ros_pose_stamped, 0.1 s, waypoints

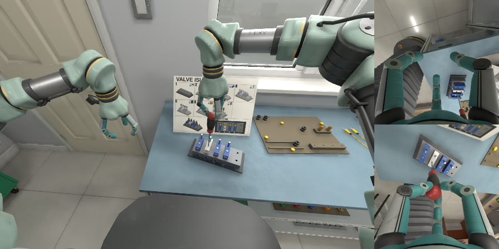R 512 -55 1036, -7 -13 -99, -27 -95 14, 19, tips 0 -17 146, 15 8 145, -15 12 146. L 458 278 980, 0 1 -100, 96 27 0, 62, tips 0 39 147, 34 -19 146, -34 -20 146. Base. Head 5 46. Camera 107 8 1393, 69 6 -72, 8 -100 0
right_pose: {position: {x: 0.5117, y: -0.0553, z: 1.0363}, orientation: {x: 0.987, y: -0.140, z: -0.024, w: 0.070}}
right_gripper: {position: 0.0193}
right_thumb: {thumb_x: 0.0000, thumb_y: -0.0170, thumb_z: 0.1461}
right_index: {index_x: 0.0146, index_y: 0.0081, index_z: 0.1451}
right_middle: {middle_x: -0.0148, middle_y: 0.0122, middle_z: 0.1459}
left_pose: {position: {x: 0.4576, y: 0.2784, z: 0.9797}, orientation: {x: -0.605, y: -0.796, z: -0.002, w: 0.003}}
left_gripper: {position: 0.0620}
left_thumb: {thumb_x: 0.0000, thumb_y: 0.0391, thumb_z: 0.1467}
left_index: {index_x: 0.0335, index_y: -0.0195, index_z: 0.1464}
left_middle: {middle_x: -0.0337, middle_y: -0.0198, middle_z: 0.1463}
base: {forward: 0.0000, left: 0.0000, turn_left: 0.000}
head: {pan: 0.082, tilt: 0.798}

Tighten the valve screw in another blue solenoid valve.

right_pose: {position: {x: 0.5107, y: -0.0559, z: 1.0392}, orientation: {x: 0.992, y: -0.098, z: -0.021, w: 0.071}}
right_gripper: {position: 0.0047}
right_thumb: {thumb_x: 0.0000, thumb_y: -0.0143, thumb_z: 0.1451}
right_index: {index_x: 0.0132, index_y: 0.0078, index_z: 0.1448}
right_middle: {middle_x: -0.0112, middle_y: 0.0099, middle_z: 0.1446}
left_pose: {position: {x: 0.4577, y: 0.2789, z: 0.9790}, orientation: {x: -0.605, y: -0.796, z: -0.002, w: 0.003}}
left_gripper: {position: 0.0624}
left_thumb: {thumb_x: 0.0000, thumb_y: 0.0387, thumb_z: 0.1470}
left_index: {index_x: 0.0336, index_y: -0.0195, index_z: 0.1463}
left_middle: {middle_x: -0.0343, middle_y: -0.0200, middle_z: 0.1462}
base: {forward: 0.0000, left: 0.0007, turn_left: 0.000}
head: {pan: 0.068, tilt: 0.798}
